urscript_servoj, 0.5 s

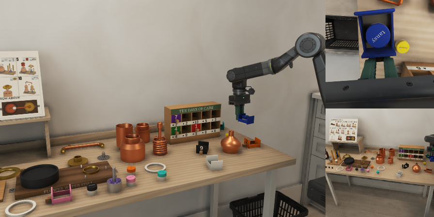R joints -27 36 70 2 78 -161, 557 184 114, -9 -1 -100, -12 99 0, 13. Torso joints 312. Base. Camera -592 1153 506, 89 -40 -23, -42 -91 0
servoj([-0.4645, 0.6319, 1.2237, 0.0288, 1.3688, -2.8091])
rq_move(225)
set_torso([0.312])
set_base([0.000, 0.000, 0.0000])

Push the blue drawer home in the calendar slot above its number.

servoj([-0.4677, 0.6130, 1.2205, 0.0303, 1.3949, -2.8054])
rq_move(254)
